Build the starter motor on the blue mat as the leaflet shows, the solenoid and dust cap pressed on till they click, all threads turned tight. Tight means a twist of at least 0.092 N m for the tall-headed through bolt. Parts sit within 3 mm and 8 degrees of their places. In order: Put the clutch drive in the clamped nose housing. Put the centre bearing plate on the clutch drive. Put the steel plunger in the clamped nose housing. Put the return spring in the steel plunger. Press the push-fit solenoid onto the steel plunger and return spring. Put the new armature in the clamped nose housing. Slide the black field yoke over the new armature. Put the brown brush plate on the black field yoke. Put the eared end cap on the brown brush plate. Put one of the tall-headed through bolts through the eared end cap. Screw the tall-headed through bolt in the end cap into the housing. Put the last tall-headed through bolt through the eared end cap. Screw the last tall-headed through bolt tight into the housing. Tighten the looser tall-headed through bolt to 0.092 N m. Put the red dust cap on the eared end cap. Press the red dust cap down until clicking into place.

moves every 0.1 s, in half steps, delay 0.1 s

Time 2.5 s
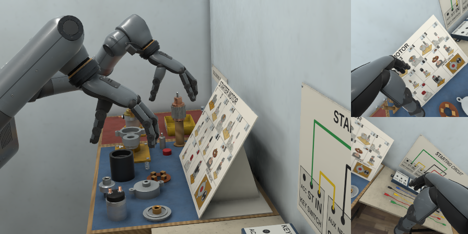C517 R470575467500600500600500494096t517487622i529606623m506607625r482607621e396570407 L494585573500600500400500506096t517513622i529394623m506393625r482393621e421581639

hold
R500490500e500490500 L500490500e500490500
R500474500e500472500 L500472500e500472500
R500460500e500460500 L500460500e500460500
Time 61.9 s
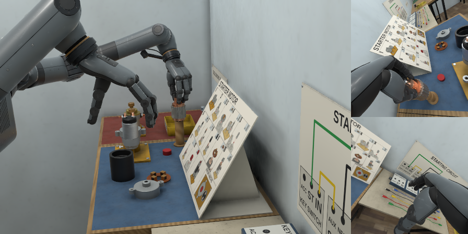C517 R470565467500600500600500494096t517487622i529606623m506607625r482607621e396560407 L498605643500600500448500586023t517474624i525434625m506435625r487460566e403575649

Lt506457478i498523490m500520489
Lt506458479i498523491r500500497
Li498524491m500521490r500500497
Lr500500497
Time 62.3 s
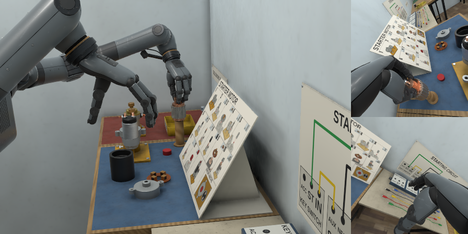C517 R470565467500600500600500494096t517487622i529606623m506607625r482607621e396560407 L497605643500600500448500586018t517471623i525435625m506436624r487460563e403575649

Lr500500497
hold
Lr500499497
L500496500
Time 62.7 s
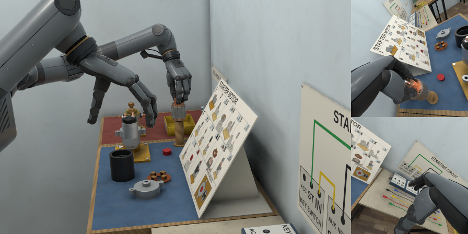C517 R470565467500600500600500494096t517487622i529606623m506607625r482607621e397560407 L497605643500600500448500586018t516471623i525436625m506436624r487459559e403575650

L500476500
L500448500i498524490r500499499
L500416500
L497390498
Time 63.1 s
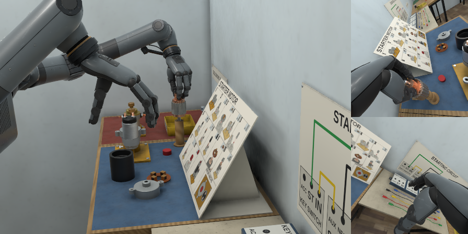C517 R471565467500600500600500494096t517487622i529606624m506607625r482607621e396560407 L498597643499600499448500586018t516471623i525436625m506436625r487458557e405572649

L495380496m500521489r500499499
L488390496
R498500499 L462416491501502498500
L436442485501504498500e445470527
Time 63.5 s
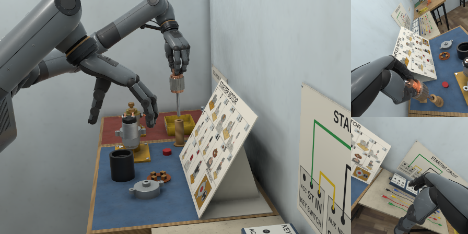C517 R471565467500600500600500494096t517487622i529606624m506607625r482607621e396560407 L495576642500600500449500586018t516471623i525436625m506436625r486457557e407564649

L425472484500506500500e423468530
L426492482e418466526
L430506480499504502500e418482519
L434508475499506502500e439518515
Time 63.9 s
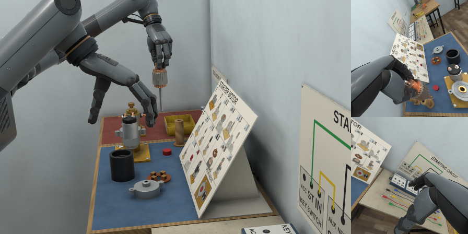C517 R470565467500600500600500494096t517487622i529606624m506607625r482607621e397560408 L479574638500600500452500588018t516471623i525436625m506436625r486457556e389558654

R500500497 L432508477500506500500e450546513
L426506479498506499500e449554512
L416506480e445562507
L420506480499504502500
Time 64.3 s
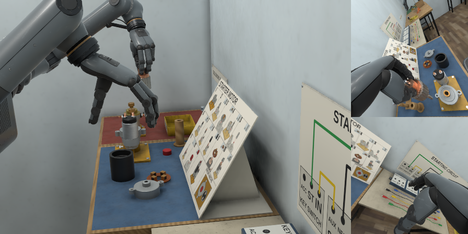C517 R471565467500600500600500494096t517487622i529606624m506607625r482607621e396559407 L464577633501600500456501590018t516471623i525436625m506436625r486457556e377571657

L441504486
L464502491
L486498495500502500500
L497496498
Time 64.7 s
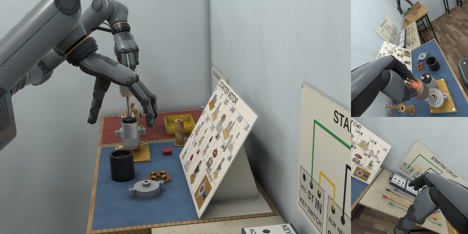C517 R470565467500600500600500494096t517487622i529606624m506607625r482607621e396559407 L455578631501600500457500590018t516471623i525436625m506436625r486457556e373578656

hold
hold
hold
hold
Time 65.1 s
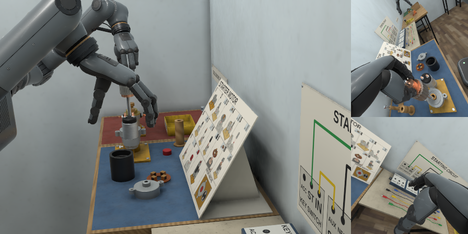C517 R470565467500600500600500494096t517487622i529606624m506607625r482607621e396559407 L455578631501600500458500591018t516471623i525436625m506436625r486457556e373578656

L498492496
L496492495
hold
hold
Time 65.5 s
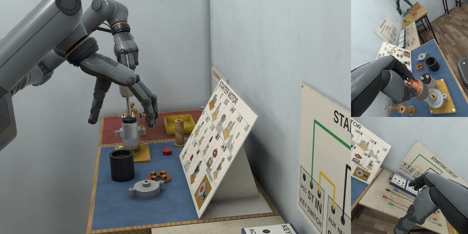C517 R470565467500600500600500494096t517487622i529606624m506607625r482607621e396559407 L455578630500600500458500591018t516471623i525436625m506436625r486457556e373578656

hold
L498502496499500502500
L500510493
L500510493
L500508497
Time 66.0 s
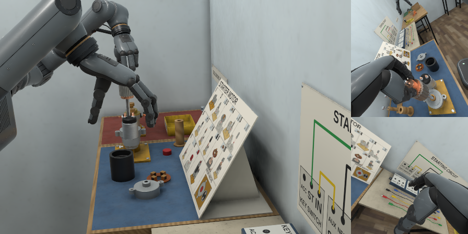C517 R470565467500600500600500494096t517487622i529606623m506607625r482607621e396559407 L455581630500600499458500591018t516471623i525436625m506436625r486457556e372579656

L498512499
L498516499
L498520499t508459479
L498522499
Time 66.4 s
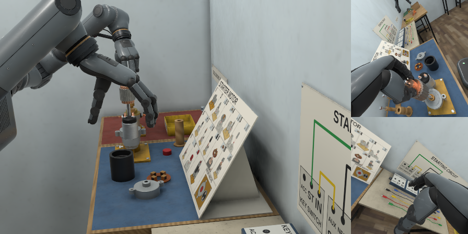C517 R470565467500600500600500494096t517487622i529606624m506607625r482607621e396559407 L455585630500600499458501591018t516471623i525436625m506436625r486457556e371582656

L498522499
L498520499
L497520498e490506500
L497522498e487504500
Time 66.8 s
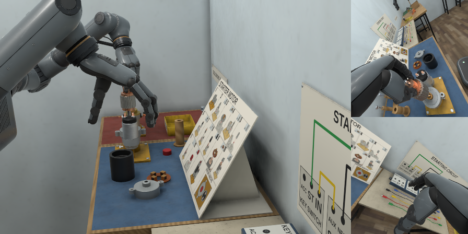C517 R470565467500600500600500494096t517487622i529606623m506607625r482607621e396559407 L455592630500600499458501591018t517471623i525436625m506437625r486457556e369584655

L498520499
L500520497
L500522497
L498522499
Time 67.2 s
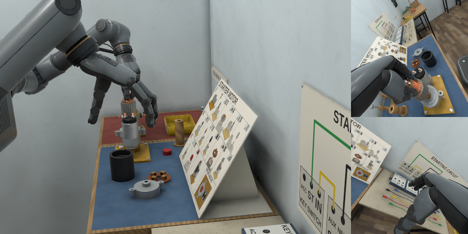C517 R470565467500600500600500494096t517487622i529606623m506607625r482607621e396559407 L455598630500600499458501591018t517471623i525436625m506437625r486457556e367586655

L498518499
L497516498
L497506498
L498498499
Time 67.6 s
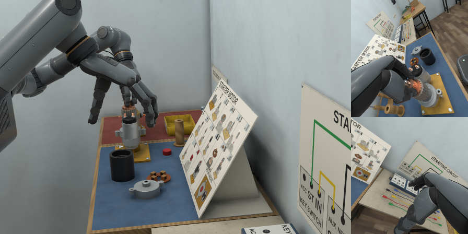C517 R470565467500600500600500494096t517487622i529606623m506607625r482607621e396559407 L455603630500600499458501591018t517471623i525436625m506437624r486457556e366588654

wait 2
L498500499t504468486i499518493m500516492
Lt501488497i499506498m500506498
Lt500501500i500499500m500499500
Lt500501500i500499500m500499500
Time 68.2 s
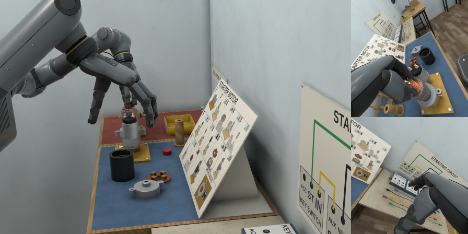C517 R470565467500600500600500494096t517487622i529606623m506607625r482607621e396559407 L455603630500600499458501591020t517472623i525435625m506436625r486457556e366588654

Lt500501500i500498500m500498500
Lt500502500i500499500m500498500
Lt501505500i500496500m500494500r500501502
Lt500510500i501490500m500490500r500501505
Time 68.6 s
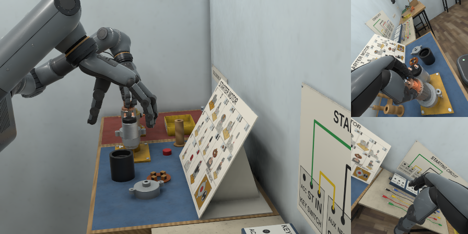C517 R470565467500600500600500494096t517487622i529606623m506607625r482607621e396559407 L455603629500600499458500591025t517474623i525432625m506434625r486457556e366588654

Lt500513500i501486499m500486500r500502506
Lt500516500i502484499m500483500r500502506
Lt500517500i502484500m500482500r500501505
Lt500517500i501484500m500483500r500500504
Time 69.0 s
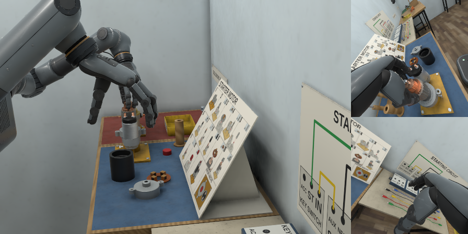C517 R470565467500600500600500494096t517487622i529606624m506607625r482607621e396559407 L455603629500600499458500591057t517490624i527416625m506417625r487460563e366588654

Li501490500
hold
hold
hold
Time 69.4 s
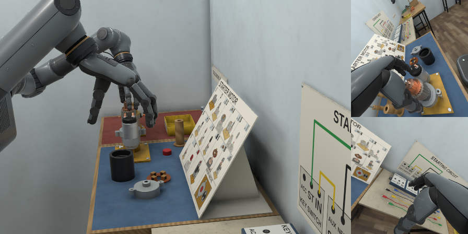C517 R470565467500600500600500494096t517487622i529606624m506607625r482607621e396559407 L455603629500600499458500591084t517504624i528403625m506403625r487460566e366588654

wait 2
L500494500
L500476500
L500454497
L499436482500504500500
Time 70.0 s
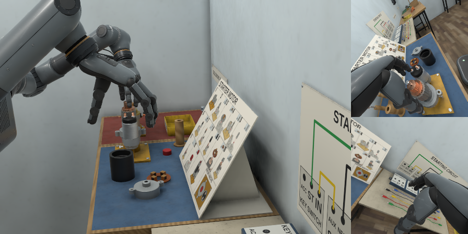C517 R470565467500600500600500494096t517487622i529606623m506607625r482607621e396559407 L455596629500600499458501591084t517504624i528403625m506403625r487460566e367587655

L497428460500510500500
L496448435500516500500e524464508
L497478413500520500500e521472506
L496502405500522500500
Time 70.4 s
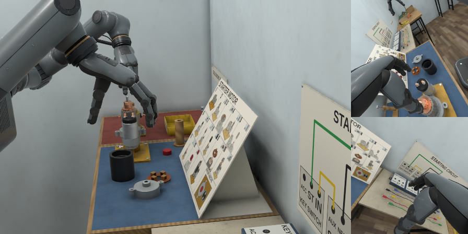C517 R470565467500600500600500494096t517487622i529606624m506607625r482607621e396559407 L454588616500600500468500595084t517504624i528403625m506403625r487460566e373580656

L496514405500522500500
L496522405498522499500
L498528406498522499500e527476500
L497540410498520499500e528472499
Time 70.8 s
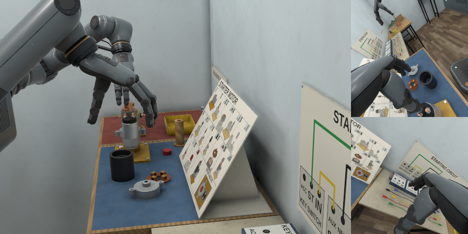C517 R470565467500600500600500494096t517487622i529606624m506607625r482607621e396559407 L453592595500600500485500599084t517504624i528403625m506403625r487459566e379575656

L497552420498518499500
L497568433498514499500
L500580450498512499500
L499586467498508499500
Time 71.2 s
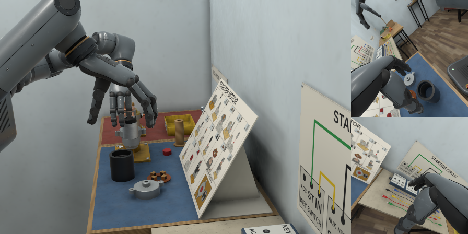C517 R470565467500600500600500494096t517487622i529606624m506607625r482607621e396559407 L453606580499600500496499600084t517504624i528403625m506403625r487459566e385573655

L500584480
L500566490
L500544497
L500522500
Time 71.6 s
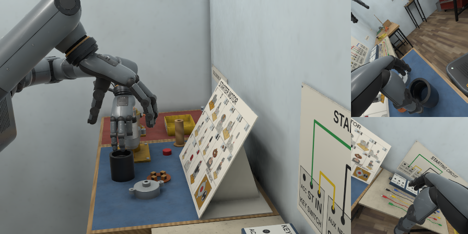C517 R470565467500600500600500494096t517487622i529606624m506607625r482607621e396559407 L453621578500600500498500600084t517504624i528403625m506403625r487459566e385578655

L500508500
hold
L500500500500502500500
hold
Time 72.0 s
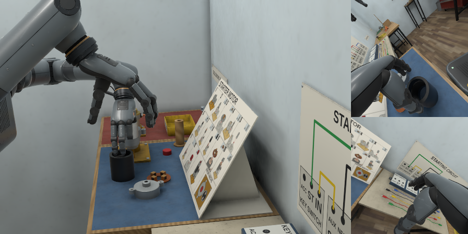C517 R470565467500600500600500494096t517487622i529606624m506607625r482607621e396559407 L453622578500600500498500600084t517504624i528403625m506403625r487459566e385579655

hold
hold
hold
L502500501
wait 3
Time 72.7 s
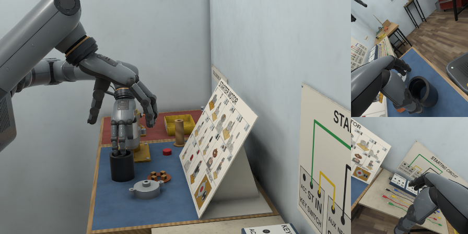C517 R470565467500600500600500494096t517487622i529606623m506607625r482607621e396559407 L453622578500600500498500600084t517504624i528403625m506403625r487459566e385579655

L498518503e497496500
L496536505
L496542505
L497536500
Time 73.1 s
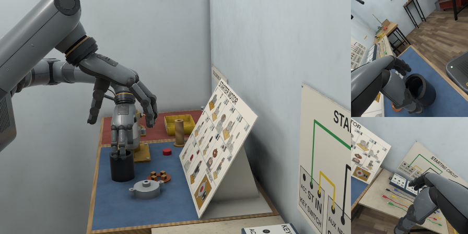C517 R470565467500600500600500494096t517487622i529606624m506607625r482607621e396559407 L452629579500600500498500600084t517504624i528403625m506403625r487459566e384580655

L500520500
hold
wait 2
Lt500495500i500505500m500504500
hold
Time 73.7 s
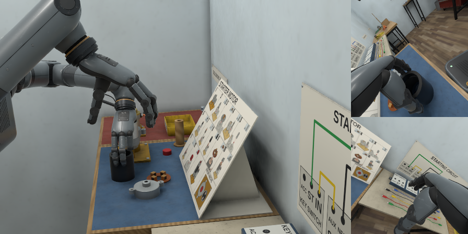C517 R470565467500600500600500494096t517487622i529606623m506607625r482607621e396559407 L452631579500600500498500600082t517503624i528404625m506403625r487459566e384581655

Lt500495500i500505500m500504500
Lt500495500i500505500m500505500
Lt500495500i500505500m500505500
Lt500495500i500505500m500505500
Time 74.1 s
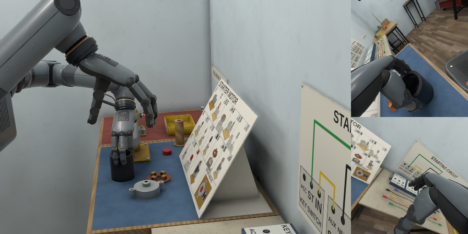C517 R470565467500600500600500494096t517487622i529606624m506607625r482607621e396559407 L452631579500600500498500600071t517497624i528410625m506409625r487459566e384581655

Lt500501500i500499500m500505500
Lt500483500i499508500m500508499r500500499
Lt502465496i499518500m500516498r500500497
Lt503451489i498525498m500523495
L500500500r500500497
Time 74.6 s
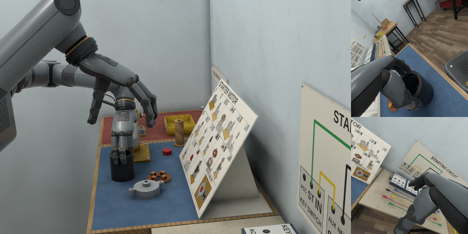C517 R470565467500600500600500494096t517487622i529606623m506607625r482607621e396559407 L452631579500600500498500600066t517494624i527412625m506411625r487459564e384581655

Lt504452488i498526497m500524495r500500497
hold
Lr500500497
hold
L500486500r500500497
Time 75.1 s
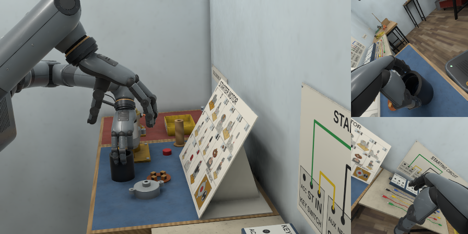C517 R470565467500600500600500494096t517487622i529606624m506607625r482607621e396559407 L452631579500600500498500600065t517493624i527412625m506411625r487459560e383581655

L500460500
L500426500500498497500
L498396503501496498500r500499498
L497386510500494500500
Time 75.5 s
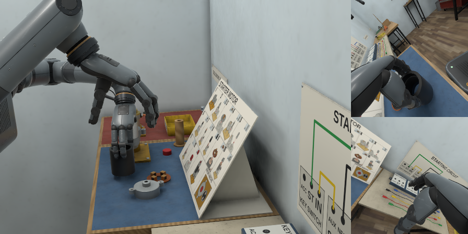C517 R471565467500600500600500494096t517487622i529606624m506607625r482607621e396559407 L452618579500600500497500600065t516493624i527412625m506411625r487459558e383576655

L498386519500490500500
L500392530499482502500r500498499
L502394541499476502500
L499402554500470500500
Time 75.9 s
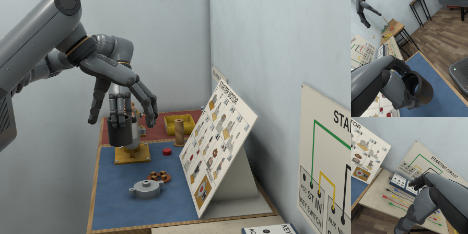C517 R471565467500600500600500494096t517487622i529606623m506607625r482607621e396559407 L453595585500600500484500599065t516493624i527412625m506411625r486457556e381572656

L500414567500462500500
L500428580500452500500
L503442590500446500500
L503454597502442501500
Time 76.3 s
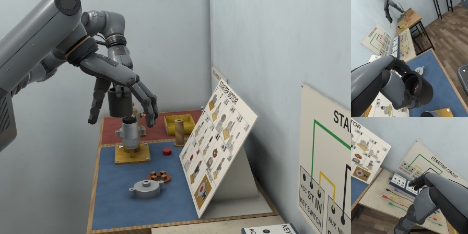C517 R470565467500600500600500494096t517487622i529606623m506607625r482607621e396559407 L453581599501600499457501590065t516493624i527412625m506411625r486457556e374577656

L503460600500442503500e464514501
L503464597500442500500e468508499
L504468592502444501500
L502482574502456501500
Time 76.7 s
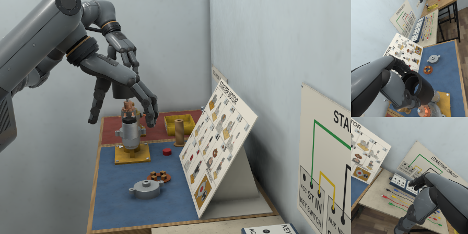C517 R470565467500600500600500494096t517487622i529606623m506607625r482607621e396559407 L454574621500600499422501563065t516493624i527412625m506411625r486457556e367580656

L502508544503472500500
L501516518
L499506504500496500500t506452488
hold
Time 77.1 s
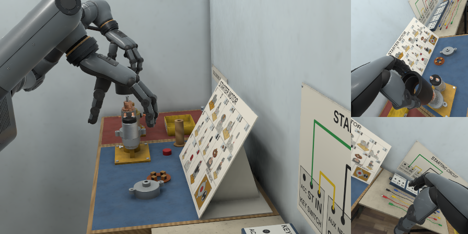C517 R470565467500600500600500494096t517487622i529606623m506607625r482607621e396559407 L454576630500600500413500549065t516493624i527412625m506411625r486457556e364583655

L498492496501500498500
hold
L498492499
hold
